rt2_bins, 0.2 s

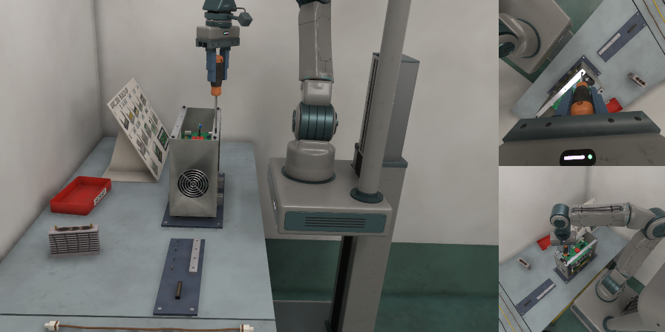R 341 110 417, 0 0 -100, 65 76 0, 32. Base. Camera 320 1250 639, -6 -92 -38, -100 4 6

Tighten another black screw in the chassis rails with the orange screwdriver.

0 128 128 127 128 128 128 202 128 128 128
